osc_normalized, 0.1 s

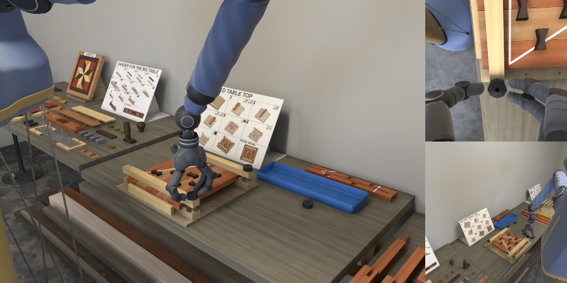R 257 -553 88, 1 0 -100, 85 -52 0, 42, tips 0 -33 158, 15 32 160, -15 32 160. Base. Camera -776 -992 724, 88 31 -37, 32 -95 -2

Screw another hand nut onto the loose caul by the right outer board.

[-0.003, -0.001, -0.001, -0.001, 0.007, 0.272, 0.45, 0.000, 0.000, 0.000, 0.000, 0.000, 0.000, 0.000, 0.000, 0.000, 0.000, 0.000, 0.000]
